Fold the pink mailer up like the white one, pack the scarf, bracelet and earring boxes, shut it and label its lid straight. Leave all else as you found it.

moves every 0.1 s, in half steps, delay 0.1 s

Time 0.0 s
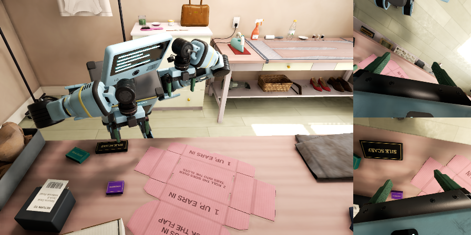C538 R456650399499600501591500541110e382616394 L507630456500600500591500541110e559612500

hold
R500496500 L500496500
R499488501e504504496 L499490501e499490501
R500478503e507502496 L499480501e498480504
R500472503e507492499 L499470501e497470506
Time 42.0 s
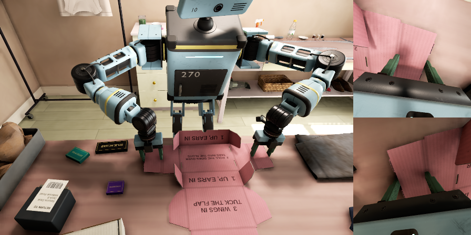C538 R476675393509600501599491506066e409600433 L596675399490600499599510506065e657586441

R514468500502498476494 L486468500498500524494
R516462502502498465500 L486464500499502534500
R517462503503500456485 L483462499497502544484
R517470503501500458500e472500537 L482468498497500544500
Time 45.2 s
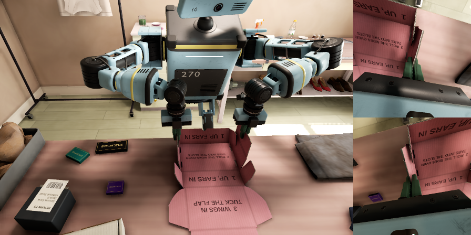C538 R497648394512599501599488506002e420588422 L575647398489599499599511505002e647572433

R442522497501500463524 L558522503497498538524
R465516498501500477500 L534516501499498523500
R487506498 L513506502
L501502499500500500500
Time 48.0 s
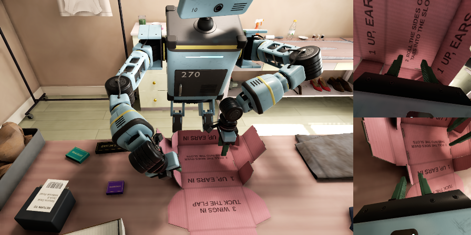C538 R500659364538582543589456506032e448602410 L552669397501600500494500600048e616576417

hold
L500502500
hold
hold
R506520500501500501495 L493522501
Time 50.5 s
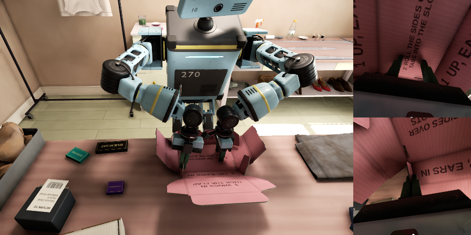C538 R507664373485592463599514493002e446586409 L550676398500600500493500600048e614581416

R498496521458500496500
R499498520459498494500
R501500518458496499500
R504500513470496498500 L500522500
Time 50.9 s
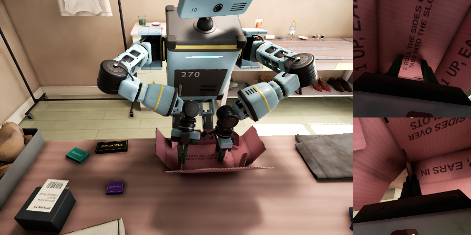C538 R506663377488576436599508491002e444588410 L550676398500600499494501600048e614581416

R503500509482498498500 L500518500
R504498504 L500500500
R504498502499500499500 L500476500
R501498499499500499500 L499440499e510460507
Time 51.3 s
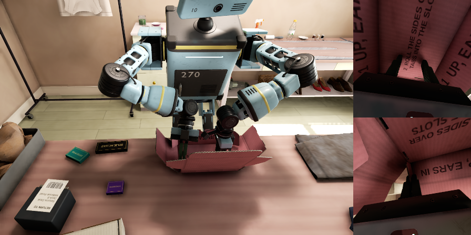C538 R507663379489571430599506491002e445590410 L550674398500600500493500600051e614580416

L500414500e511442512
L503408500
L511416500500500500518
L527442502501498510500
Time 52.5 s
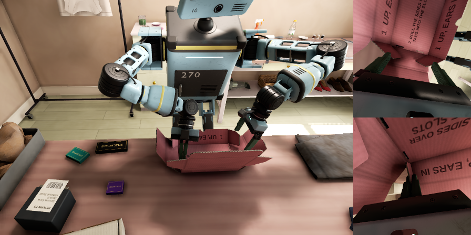C538 R507663379489571430599506491002e444590410 L571653399473596500490497599108e649574435

hold
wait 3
R499502499
hold
R500502500
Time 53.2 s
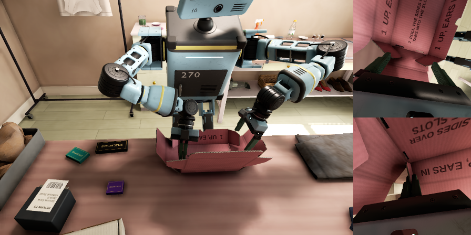C538 R506663379489571430599506491002e444590410 L571653399472596500490497599108e649574435

hold
hold
L504506499500502500500
L507514496497506500500
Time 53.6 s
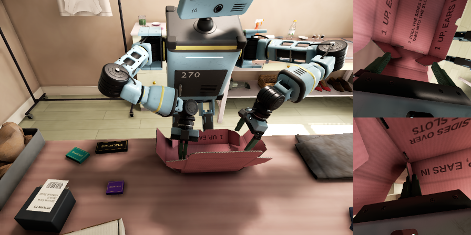C538 R506664379489571430599506491002e444590410 L571653399472596500491497600108e649574435

L507520496497508500500
L503524497
L499524499
L496524501
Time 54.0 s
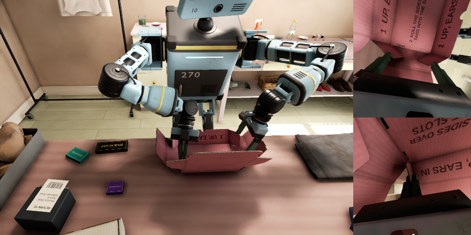C538 R506664379489571430599506491002e444590410 L572656398472596500494499600107e650576435

hold
L497520503
L494516503500500500496
L489514502
R500500497500500500500 L480512502500500500492
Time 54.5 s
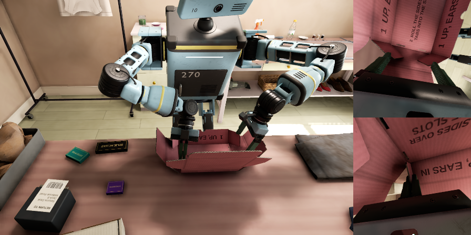C538 R506664379489570430599506491002e444590410 L572656398472596499494499600101e649576435

L474510502
L474510502
L474512502
L482514501
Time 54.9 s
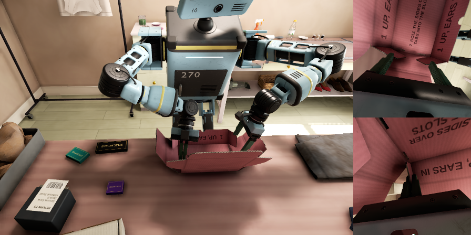C538 R506664379489571430599507491002e444590410 L567655398472596499494499600094e646576432

L490514501
L499514501501500499497
hold
hold
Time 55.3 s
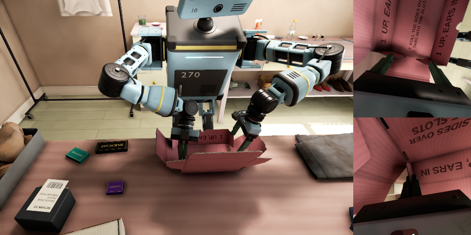C538 R506664379489571430599506491002e444590410 L565655397472596499495499600091e645576431

hold
L501512504501500499500
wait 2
R500500500499500499512
hold
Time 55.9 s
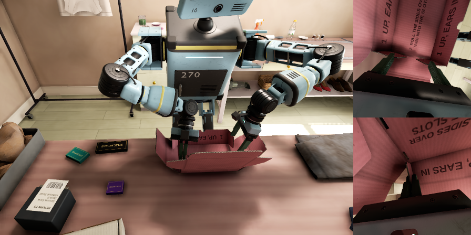C538 R506664379489571430599506491002e444590410 L565656397472596498494500600090e645576431

L501512504501500499503
L501512504501500499503
R501500499
hold
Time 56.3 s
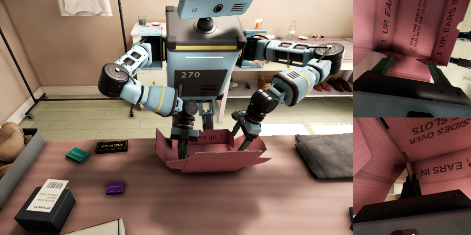C538 R506664379489571430599506491003e444590410 L565655397472596499494500600092e645576431

hold
hold
R500500500500500500512
hold
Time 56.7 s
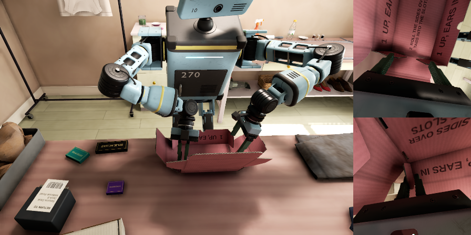C538 R507664379490570430599506491021e444590410 L565655397472596498494500600092e645576431

hold
hold
R501492504
R502476514
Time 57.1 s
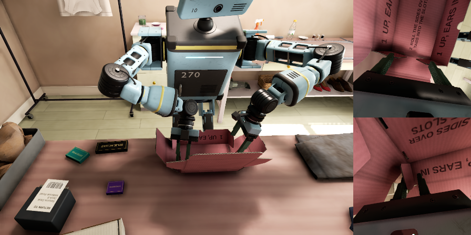C538 R507663379490570430599506491026e444590410 L565655397472596498494500600092e645576431

R501456527
R496438537
R482436536506498495500
R457450530512494483500
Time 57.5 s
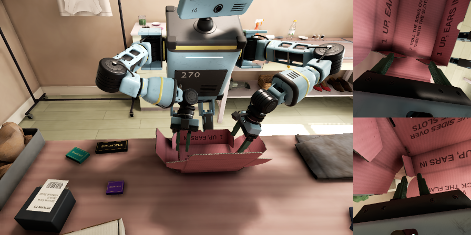C538 R505651386491572431600504492026e440583411 L565655397472596498494500600092e645576431

R434462523518490475503e363468571
R424466519519488471500e348476599
R422470519521486470500e356488622
R420476517521488472500
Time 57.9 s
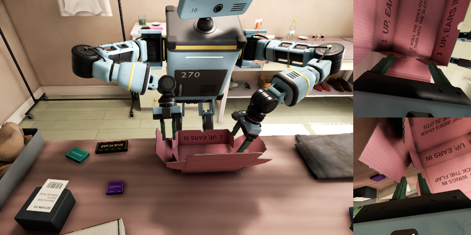C538 R490643391513580442599484500029e409578432 L565655397472596498494500600092e645576431

R422486510521488470509
R422506505524486467500
R424520498525484465508
R429526495522486465500
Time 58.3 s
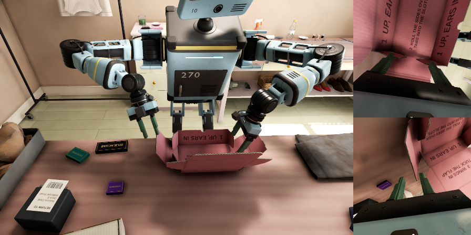C538 R473643393539583459591459505046e391584460 L565655397472596498494500600092e645576431

R441530495519488468507
R459540497518488475500
R484548498515490481506
R506558500509494486500
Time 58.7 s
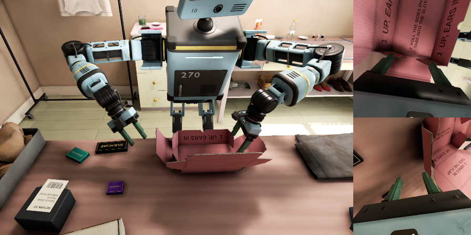C538 R464652392558577474580441505059e388588466 L565655397472596498494500600092e645576431

R520558501505496490500
R521548502504496493500
R524528502
R544498503503500503500
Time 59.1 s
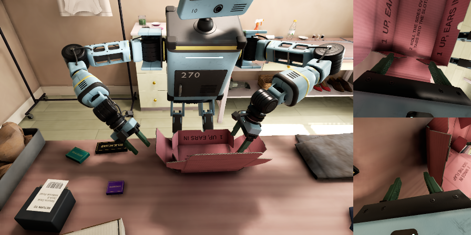C538 R468662392563574477577436505059e390590460 L565655397472596498494500600092e645576431

R565474505500500506503
R564466503
R555470503 L500514506501500499493
R558474503 L500516506503500497500
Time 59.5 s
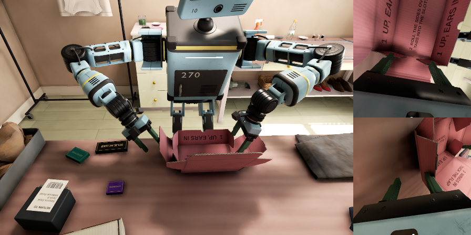C538 R481656393561576477578438505062e393588453 L565656397472596498494501600089e645576431

R556480505500498503500e525482457 L500520506504500496484
R539486504501498510500e524478461 L501520504503500494500
R520494501501500513500e519482471 L503518503503500492485
R511498500500500508500 L503522503505500490500
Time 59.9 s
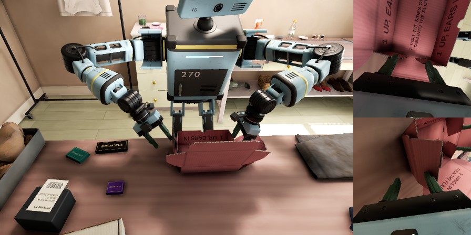C538 R490652394556579478582443505062e398584445 L565657397475597499494500600059e643576430

R510498499 L500520503505500490484
R513500499 L500522503505500490500
R513500499 L500520503505500490490
R511500500 L503522503503500492500
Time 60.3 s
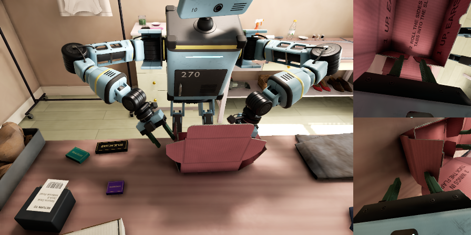C538 R492652394555580478583444505062e399583443 L565659397482598500494499600033e639575427

R511500500 L501518501502500493497
R508502500 L501518501503500494500
R506502500 L501516501
L501516501503500497500
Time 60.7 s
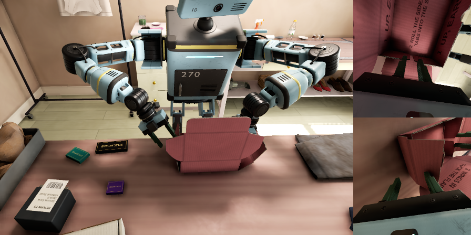C538 R494652394555580478583444505062e400583442 L565660397485599501494498600028e638575426

R501500499
hold
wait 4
R502500496
hold
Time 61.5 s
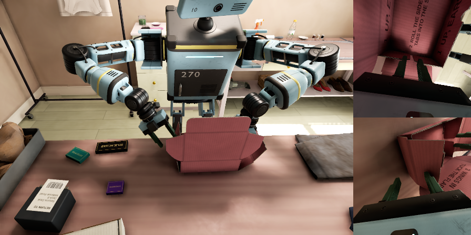C538 R494652394555580478583444505062e400583442 L565660397486599501494498600027e637575426

hold
R514502500498500507500 L501518501496498498497
R528506501500500514500 L503518500493498498500
R540516501499500517500 L503516500494500500503
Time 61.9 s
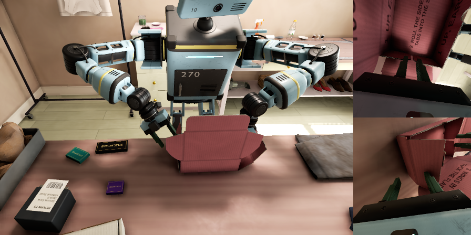C538 R497652394551583477585448506062e403582438 L565661397486599498494502600022e637575426

R542524501499500517495
R532530502499500520500e553490448
R523532501499500525491
R518532502499500531500
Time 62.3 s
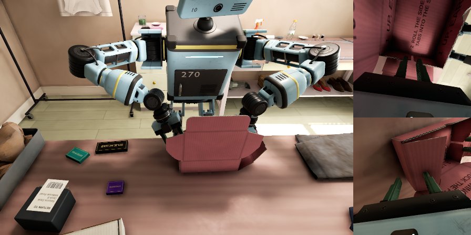C538 R505657394538589476592462506050e415580426 L565661397486599496494503600023e638575427

R513534502499500537496
R507534502499500540500
R503534500499500540494
R496532498499500537500
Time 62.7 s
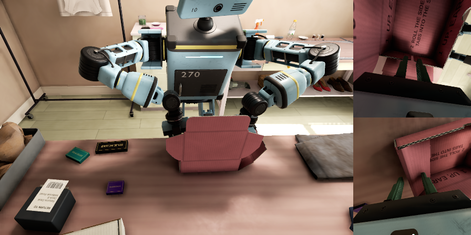C538 R506664395513596475599488506040e431578416 L565661397486599496494503600023e638575427

R490530498499500537497e570492470
R484526498497500538500e576490473
R483522497498500535484
R484518498501500521500
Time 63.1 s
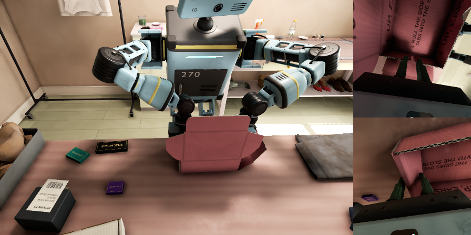C538 R505668395488595473599514507028e446576410 L565661397486599496494503600023e638575427

R480516497501500507482
R480518497502500496500
R480522497502500490490
R480524497502500487490
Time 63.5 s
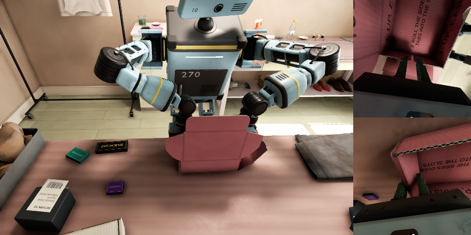C538 R505668395494596473599508507022e441577412 L565661397485599496494503600023e638575427

R479524495502502487490
R479524489490502493479 L501516501503500497500
R481522482476502498500
R484520480469502502500
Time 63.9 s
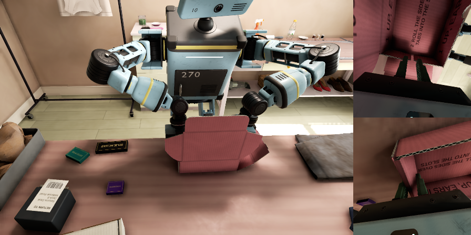C538 R504669394505593465600498507019e435580414 L565660397485599496494503600024e638575426

R485522475470502503500
R486522480480502505500
R488524484491502505500
hold
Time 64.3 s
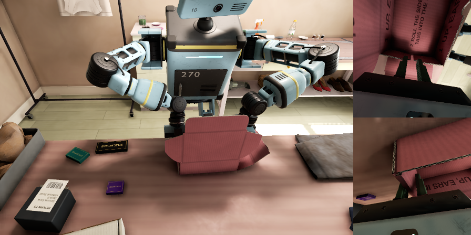C538 R504669392506587451600498508018e434583414 L564661397485599496494503600024e638575426

R488524484497504506500
hold
hold
R489518488500500506500
R490510493500496506500
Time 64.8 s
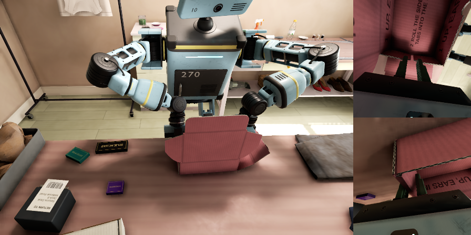C538 R504669392506587451600498508018e434583414 L564661397485599496494503600024e638575426

R490504498
R490500501
R491498503
hold
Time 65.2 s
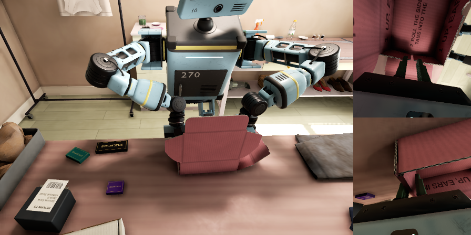C538 R504669392507587450600498510015e434582414 L564661397485599496494503600024e638575426

L506516500
hold
hold
hold
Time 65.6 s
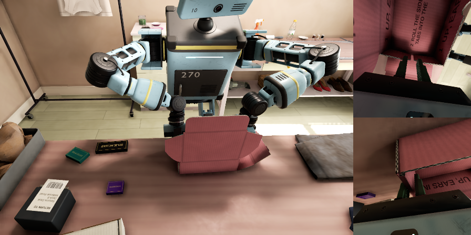C538 R503668393506587451600498509013e434582414 L565661397485599496494503600024e638575427

hold
hold
hold
hold
